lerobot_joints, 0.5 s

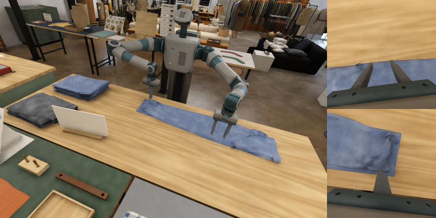R joints 95 31 -105 123 -94 78 -88, 477 -100 881, 0 0 -100, 1 -100 0, 0. L joints 73 46 -59 66 -109 102 -165, 712 472 912, 0 0 -100, 0 -100 0, 66. Torso joints 677. Base. Camera 1506 341 1617, -76 -24 -61, -35 93 8
{"right_j1.pos": 94.6, "right_j2.pos": 30.5, "right_j3.pos": -104.6, "right_j4.pos": 123.2, "right_j5.pos": -93.6, "right_j6.pos": 77.8, "right_j7.pos": -87.9, "right_grip.pos": 0, "left_j1.pos": 72.8, "left_j2.pos": 46.0, "left_j3.pos": -58.6, "left_j4.pos": 66.4, "left_j5.pos": -108.9, "left_j6.pos": 101.6, "left_j7.pos": -165.0, "left_grip.pos": 51, "t1.pos": 677.3, "forward.pos": 0.0, "left.pos": 0.0, "turn_left.pos": 0.0}

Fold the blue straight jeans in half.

{"right_j1.pos": 93.8, "right_j2.pos": 31.3, "right_j3.pos": -104.7, "right_j4.pos": 124.0, "right_j5.pos": -95.6, "right_j6.pos": 77.0, "right_j7.pos": -80.1, "right_grip.pos": 31, "left_j1.pos": 74.4, "left_j2.pos": 44.1, "left_j3.pos": -62.0, "left_j4.pos": 70.6, "left_j5.pos": -105.9, "left_j6.pos": 103.0, "left_j7.pos": -150.5, "left_grip.pos": 34, "t1.pos": 684.1, "forward.pos": 0.0, "left.pos": 0.1, "turn_left.pos": 0.0}
